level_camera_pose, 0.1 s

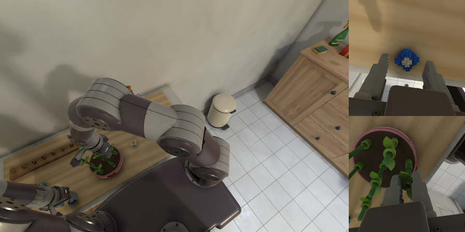R -306 691 224, 1 100 0, 93 0 -36, 18. L -490 823 47, 0 100 0, 86 0 51, 53. Base. Camera 880, 0 85 52, 100 0 0
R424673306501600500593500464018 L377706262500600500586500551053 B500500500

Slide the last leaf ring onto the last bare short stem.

R423674305499600503587502451000 L378708262
